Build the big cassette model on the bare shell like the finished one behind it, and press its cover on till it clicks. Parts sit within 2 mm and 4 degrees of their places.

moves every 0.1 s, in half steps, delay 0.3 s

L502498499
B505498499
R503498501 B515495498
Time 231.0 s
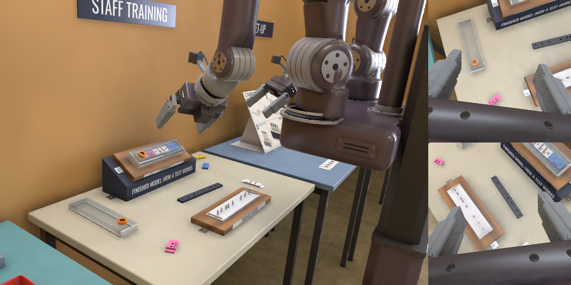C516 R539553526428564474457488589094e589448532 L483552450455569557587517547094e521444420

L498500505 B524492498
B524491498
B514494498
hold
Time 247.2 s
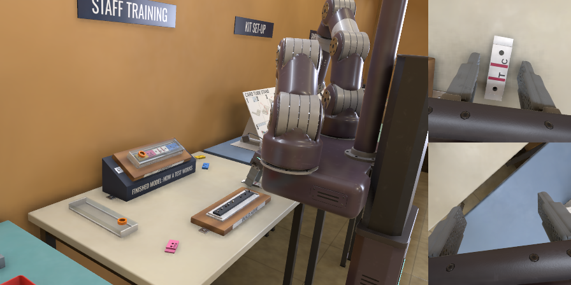C516 R577590587464593511457473586094e600473551 L547623548473594518554500584050e558509504

hold
hold
hold
L499484498
L499456498
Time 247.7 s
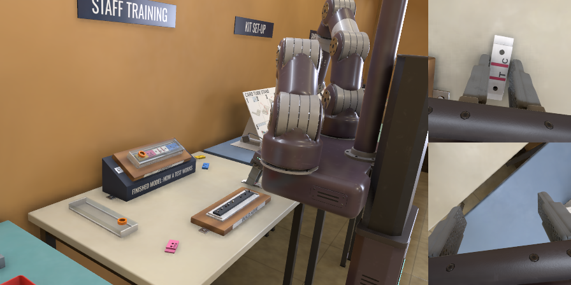C516 R577590587464593511457473586094e600473551 L547623548473594518554500584023e558508504

R501498497 L501426497
L500404496500502500500
L500390488498510501500
L503388476498520501500
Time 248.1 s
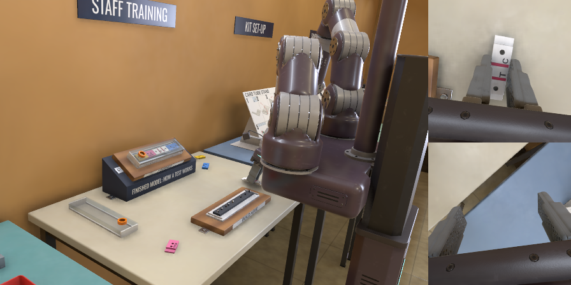C516 R577590587464593511457473586094e600473551 L547617548473594518555499584023e557501501

L504398461498534501500
L503414443498550501500
L502438433498558501500
L497462433499562498500
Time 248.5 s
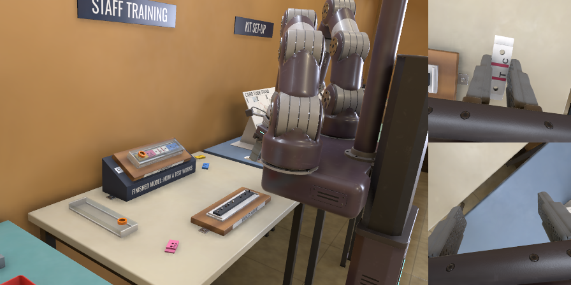C516 R577590587464593511457473586094e600473551 L547597546474594521561499579023e556487492

L488488436499562498500
L477510437498562501500
L466528439498562501500
L457542439500562500500
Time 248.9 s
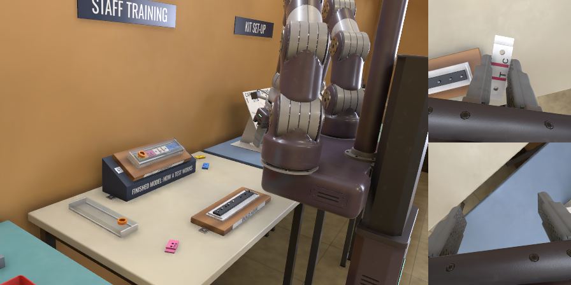C516 R577590587464593511457473586094e600473551 L547583533484594530588500548023e552473475

L450556438499562498500
L445564441500562500500
L445568446500558500500
L445568450500554500500
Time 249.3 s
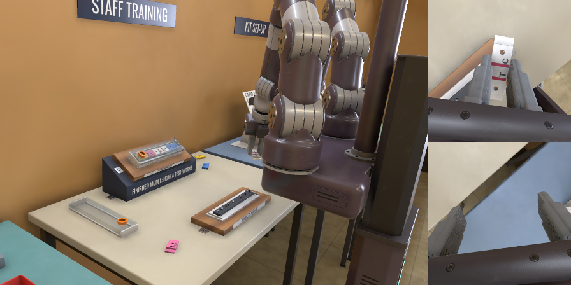C516 R577590587464593511457473586094e600473551 L539590519500594534600501497023e541474471

L449562457500546500500
L459550468501536502500
L475530479501522502500
L490512490
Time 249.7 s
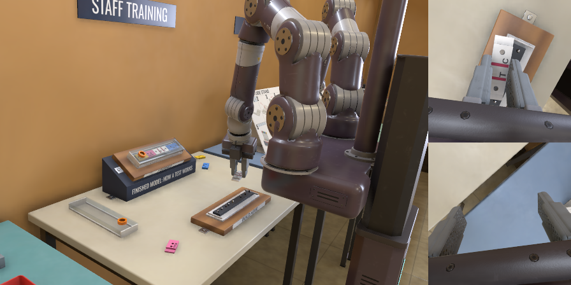C516 R577590587464593511457473586094e600473551 L528603509514594531591500459023e529482474

hold
hold
hold
L509498488498500501500
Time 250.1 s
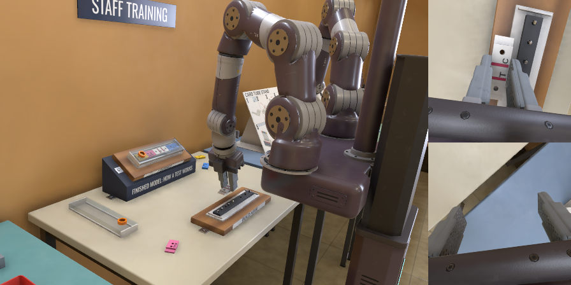C516 R577590587464593511457473586094e600473551 L522611504519594529583501444023e520489475

L520500478
L522502474499500503500
L521504475
L520504478
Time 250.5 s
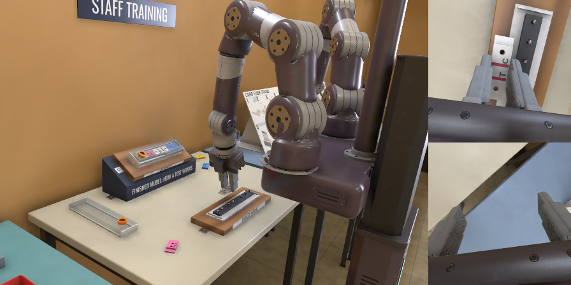C516 R577590587464593511457473586094e600473551 L523611503518594528583501444023e522489474

L518504479
L511506487
L504508495
L501510497
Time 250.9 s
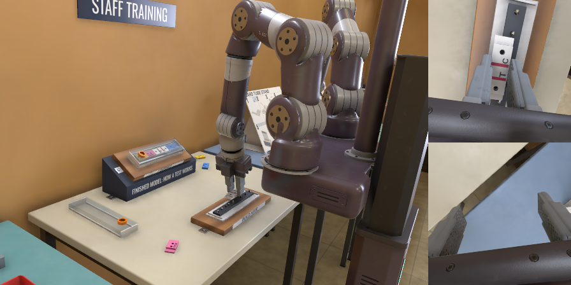C516 R577590587464593511457473586094e600473551 L527612498517595528583502444023e525489471

L499510498
L499510498
L501508497
hold
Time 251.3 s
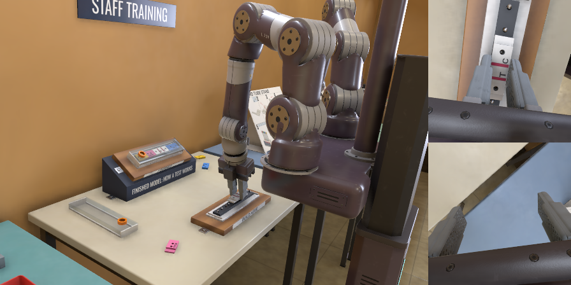C516 R577590587464593511457473586094e600473551 L528614497517595528583501444023e525492471

hold
L499502498500500500511
hold
hold
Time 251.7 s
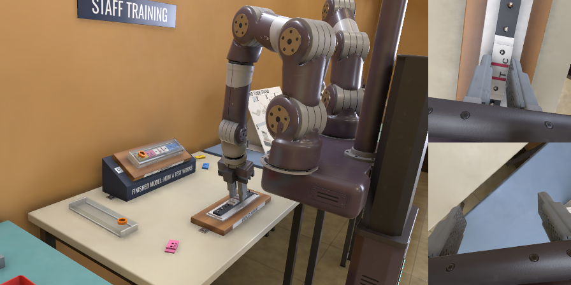C516 R577590587464593511457473586094e600473551 L528615497517595528583502444023e525493471

hold
R496496497499498498460 L501494497
R476486493500490496460 L500470496
R449476489502480495470 L493446492
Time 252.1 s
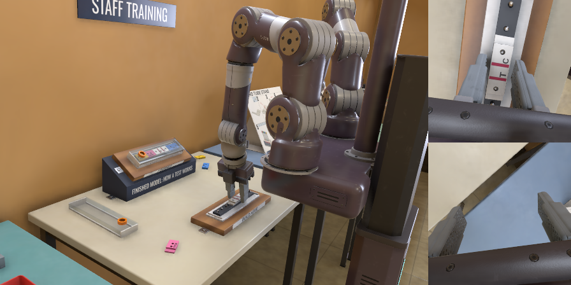C516 R577590587464593511457473586094e600473551 L528616497517595528583501444034e525493471

R423466485504472491500 L473440467504494503500
R408462482504466486500 L451450440505486504516
R397468479505460484500 L434468422506482506500
R391478480507458483500 L427484412500480509500
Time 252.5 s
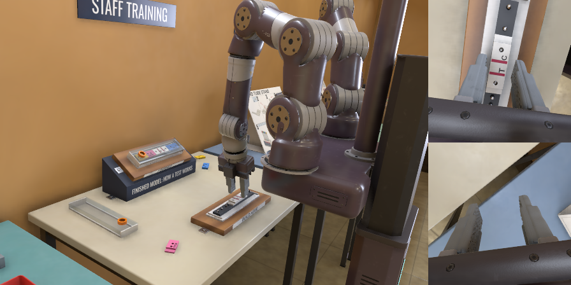C516 R569586586467594508448475581050e594470548 L527608495516595528583502444034e525484466

R391496480510458481500 L422498408489478513500
R392512482514460479500 L420508405474478514500
R396532482516460480500 L419518403459478513500
R404548482518462479500 L420524405449478512500
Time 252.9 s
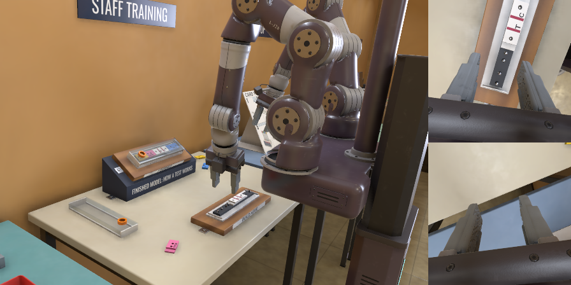C516 R547581581478598504424480561050e581469545 L513602478507595532590508456050e521480451

R412564485522466479500 L424526412444480510500
R421576484523470480500 L433526423446482509500
R433582486523474483500 L448522439454486507500e439534538
R448580488522478486500 L466514455463490504500e459530529
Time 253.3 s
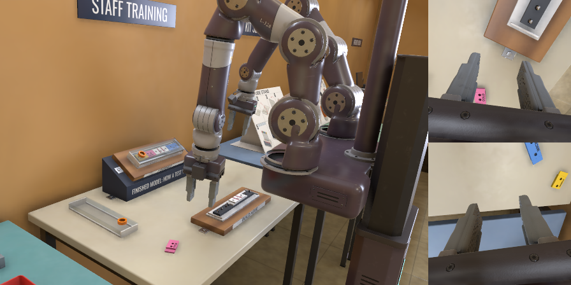C516 R528588578492599511408488538050e566475545 L497606460497600508594506468050e512480451

R463564491519482489500 L484506475
R474548494514488492500 L497500490492498502500
R486526496508494498500
R497508499
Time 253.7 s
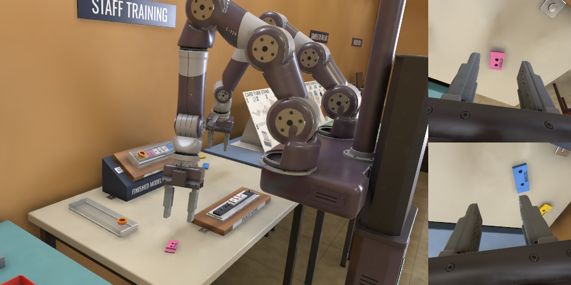C516 R513605575503596527402498518050e546491543 L486611447494597475597500477050e498486458

hold
hold
hold
hold
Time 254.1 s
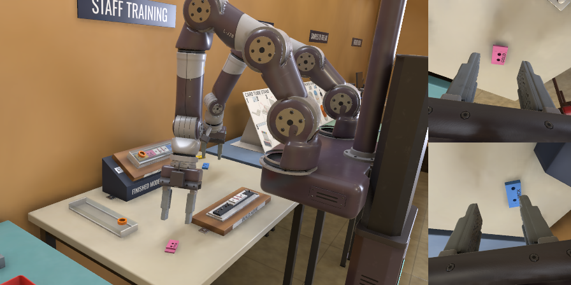C516 R509611574504594534401500512050e541498541 L485611446494596472598500478050e497487459

R505500502
hold
hold
hold
R493510517
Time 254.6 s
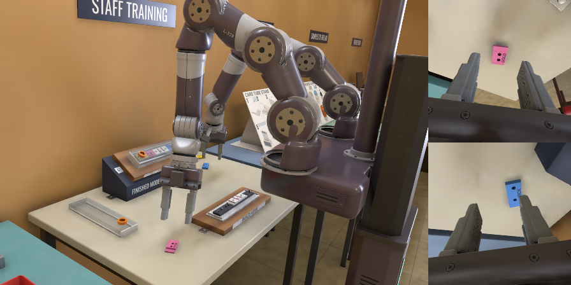C516 R509612575504594534401500512050e541498541 L485611446494596471598500478050e497487459

R486524533
R485532535502500499500 L501500502
R486534533
R489534526500498500500
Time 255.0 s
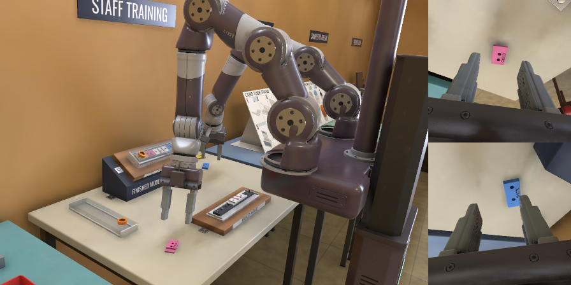C516 R508613577504594534401500512050e540499542 L485611446493596471598500478050e497487459

R493530517
R498522508
R500514504
R501506502
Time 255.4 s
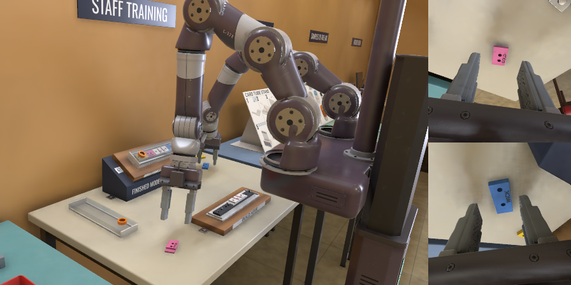C516 R505621583505594534401501511050e537508547 L485611446494596471598500478050e497487459

hold
hold
hold
R502498499500500500468
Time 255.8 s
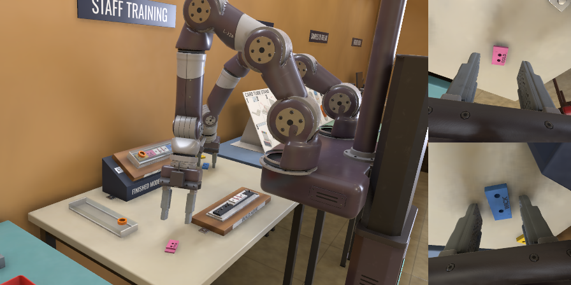C516 R505624584504594534401501511050e536512548 L485611446494596471598500478050e497487459

hold
hold
hold
R502494499
R504468495501494502500
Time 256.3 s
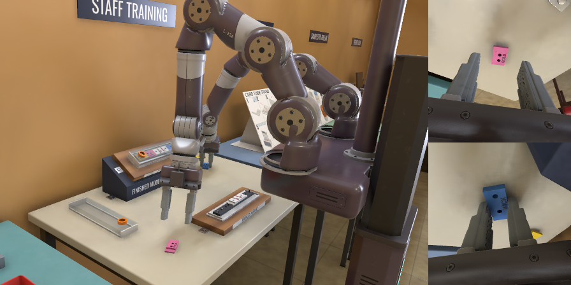C516 R505624584504594534401501511023e536512548 L485611446494596471598500478050e497487459

R507442487500486504500
R510442467498466508500
R516456450494446510500
R519470439491438512500
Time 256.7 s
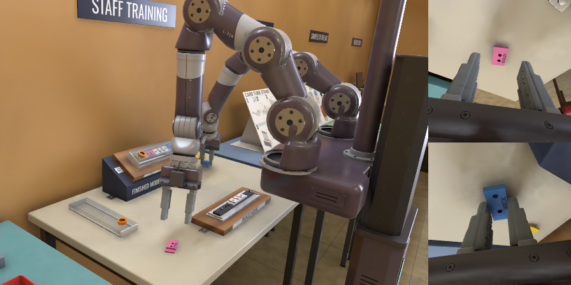C516 R505620584502594534400499508024e537509548 L485611446494596471598500478050e497487459

R521482438488436511500 L502498499
R522488436485434510500
R523488435485434510500
R522488436488434507500
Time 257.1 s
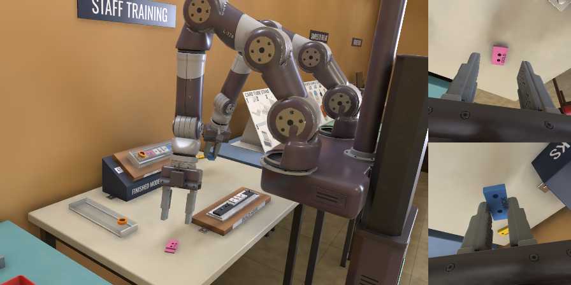C516 R507611573482595527405491469024e545496544 L485611446494596471598500478050e497487459

R523492437490434503500
R520494437492434502500
R519496435496432500500
R521498434498432501500
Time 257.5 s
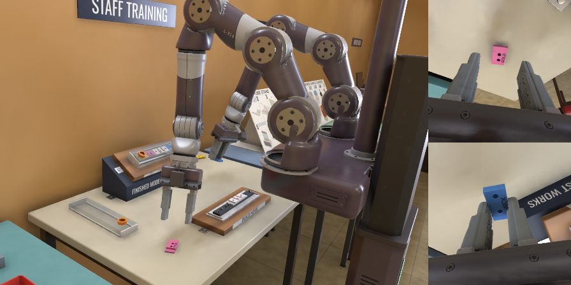C516 R512608560468595506432482429024e555491542 L485611446494596471598500478050e497487459

R521500434500432500500
R521500434504432500500
R521502434505432502500
R521504434506434503500
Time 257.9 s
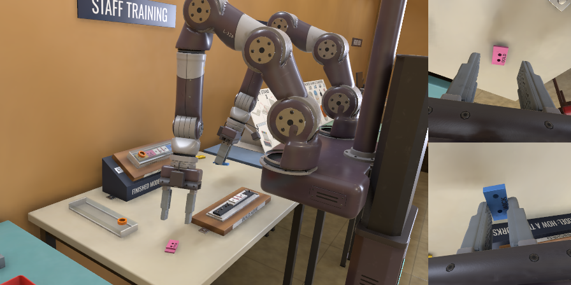C516 R516608546470594488474480406024e557489541 L485611446494596471598500478050e497487459

R521506434508434507500
R521506434509434509500
R522508436509436509500
R520508437508438511500
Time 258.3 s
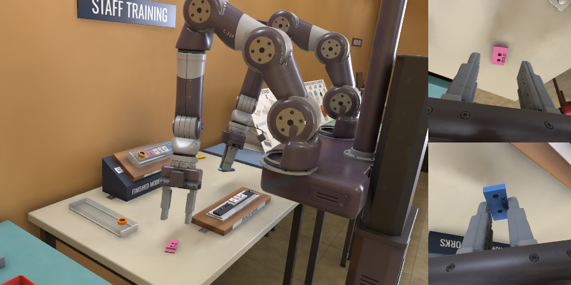C516 R520609530477595479530486406024e556489534 L485611446494596471598500478050e497487459

R517508440505440513500
R515506453504452511500
R513504465503466510500
R508502482501480506500
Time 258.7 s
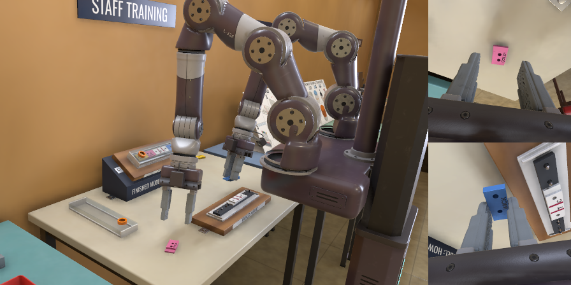C516 R524611516481595475571496430024e558491526 L485611446494596471598500478050e497487459

hold
hold
hold
R518498490 L499518478500496500500
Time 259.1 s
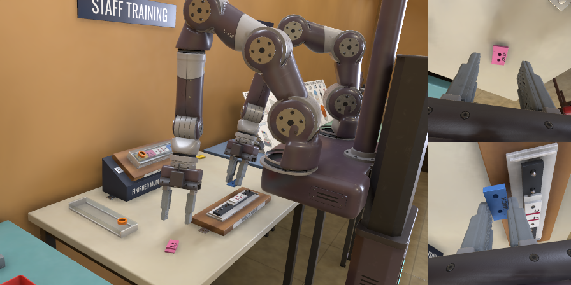C516 R526612511481594473582500443024e560492523 L485611446494596471598500478050e497487459

R532500483499498503500 L496538459500492500500
R534502479 L496546459
R532504480 L497544470501496502500
R530504484 L498536480
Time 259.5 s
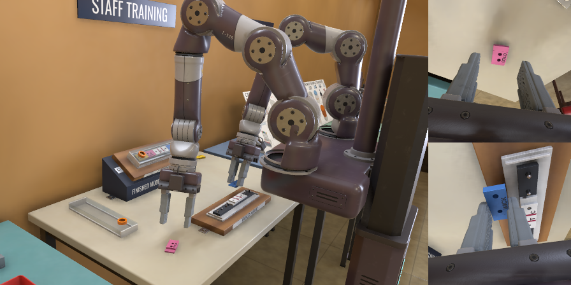C516 R528612510481594473582500443024e561492523 L484614443494596471598500480050e495489458

R528504485 L500524491500498500500
R519506489 L501510497
R507508496
R502508499
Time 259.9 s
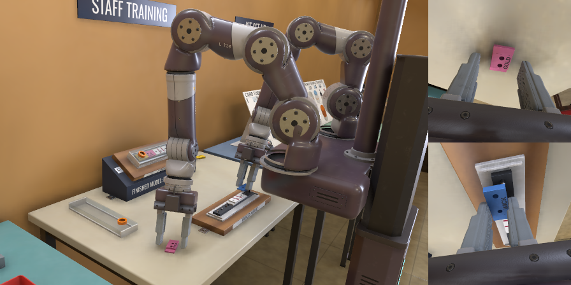C516 R535613506480594473583501444024e568493520 L483624437495596471599500483050e490499452

R501506502
R504504503
R504502503
R503502501
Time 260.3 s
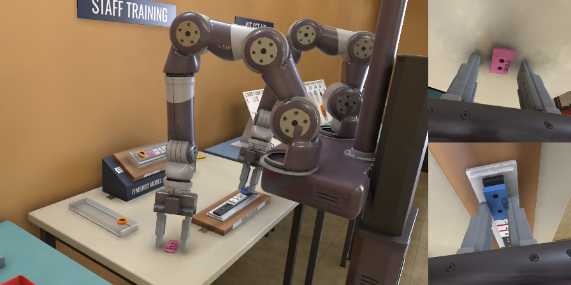C516 R536615505480594472583501444024e568494519 L483624437495596471599500483050e490500452

R503504501
R503504501
R502504499
hold
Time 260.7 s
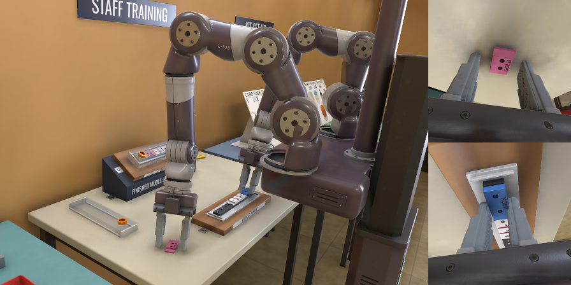C516 R536616506480594472583501444024e568495520 L483624437495596471599500483050e490500452

hold
R502498499
hold
hold
R503500501
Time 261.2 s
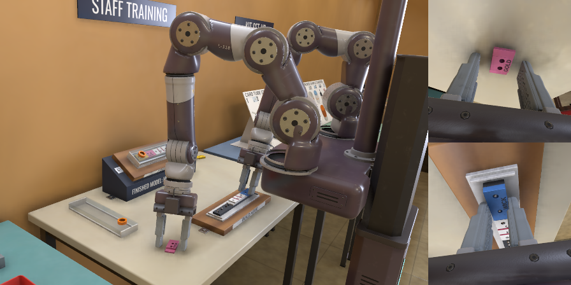C516 R536616505480594472583501444024e567495520 L483624437495596471599500483050e490500452

R503500501500500500510 L502500499500500500468
hold
hold
hold
R502496499 L503496501
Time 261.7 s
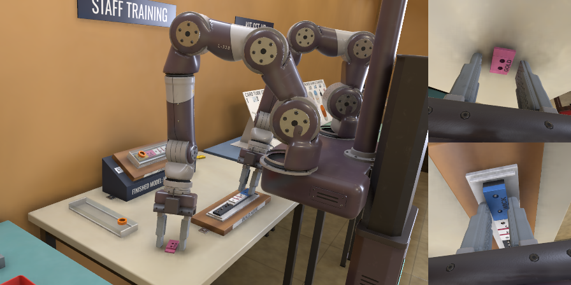C516 R536616505481594472583501444034e567495520 L483624437495596471599500483030e490500452

R501474502 L504476503
R500448509 L505448509500502500500
R492442539500502500500 L523436533500510500500
R481450577500506500516 L542438564500518500500
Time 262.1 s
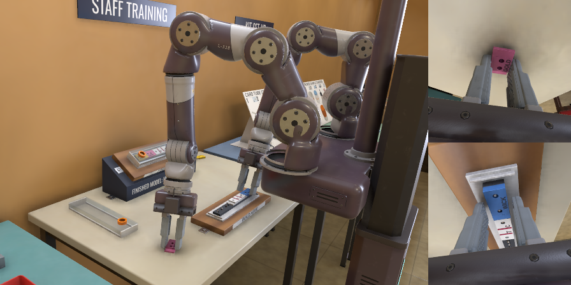C516 R536616505481594473583500444034e567495519 L483624437495596471599500483024e490500452

R473466604502510499500 L553452585500522500500
R469482618502510499500 L559468595502524499500
R466492621502510499500 L562484601502526499500
R468496620502512499500 L562498601502526499500
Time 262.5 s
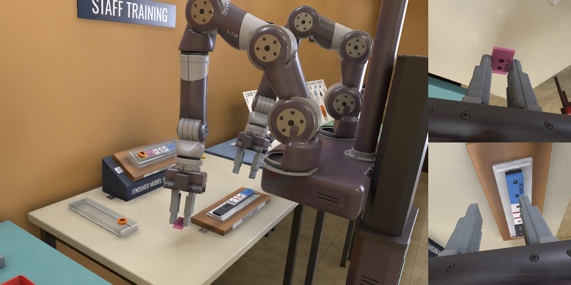C516 R532604520479594474580501440050e566484528 L490610449491596472596501472024e501486462

R468500620502512499500 L561508599502526499500
R468504620502512499500 L558512594504526498500
R468508620502510499500 L549514578504522498500
R468510620504510498500 L537514559504516498500
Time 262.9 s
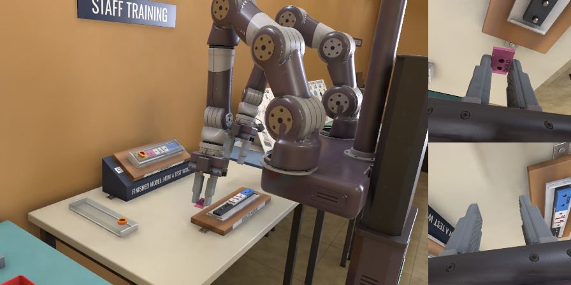C516 R524603545478594475575500434050e561485544 L503609471486596474589501454024e516484481

R468512620504512500500 L521510534
R467514619503512501500 L508504511502504499500
R467516619502512499500
R469518618504510498500
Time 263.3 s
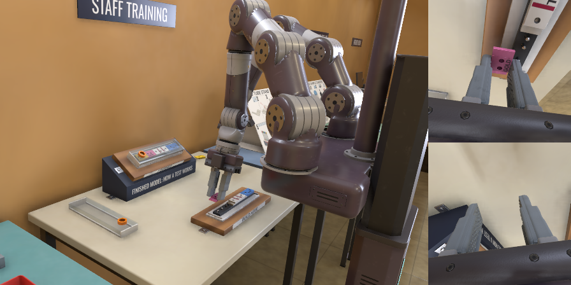C516 R518605568478595477571499430050e559490554 L511611484483596478583501444024e523486489

R469520615504510500500
R471518609503512501500
R475514591503510501500
R481512570503506501500
